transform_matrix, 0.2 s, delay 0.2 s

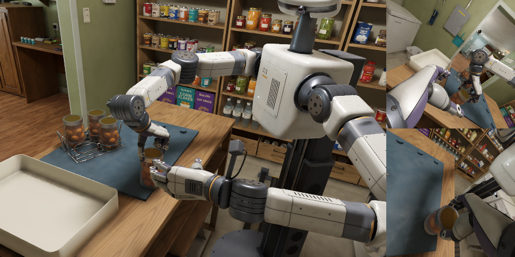R 526 30 132, 0 0 -100, -81 -58 0, 65, tips 16 7 124, 24 87 125, 6 87 125, -10 43 56, -22 42 51. L 485 233 228, 0 -97 -26, -100 0 0, 96, tips 15 9 124, 21 -102 125, 4 -102 126, -13 -103 122, -27 -99 105. Base. Camera 612 801 623, -24 -86 -45, -97 23 8
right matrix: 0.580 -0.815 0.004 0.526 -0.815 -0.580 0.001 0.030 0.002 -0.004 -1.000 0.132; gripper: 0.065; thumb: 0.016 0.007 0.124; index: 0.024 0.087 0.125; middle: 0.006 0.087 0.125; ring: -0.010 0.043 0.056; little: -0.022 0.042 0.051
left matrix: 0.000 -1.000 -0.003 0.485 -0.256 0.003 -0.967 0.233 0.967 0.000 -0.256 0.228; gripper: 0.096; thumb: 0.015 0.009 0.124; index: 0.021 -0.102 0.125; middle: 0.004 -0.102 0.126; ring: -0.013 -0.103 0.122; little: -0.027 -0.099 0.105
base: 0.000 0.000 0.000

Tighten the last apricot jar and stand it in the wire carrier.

right matrix: -0.189 -0.982 0.003 0.526 -0.982 0.189 -0.005 0.029 0.004 -0.004 -1.000 0.130; gripper: 0.050; thumb: 0.017 0.036 0.120; index: 0.022 0.073 0.124; middle: 0.006 0.071 0.122; little: -0.021 0.042 0.051
left matrix: 0.000 -1.000 -0.003 0.485 -0.256 0.003 -0.967 0.233 0.967 0.001 -0.256 0.228; middle: 0.004 -0.103 0.125; ring: -0.013 -0.102 0.122; little: -0.028 -0.102 0.103
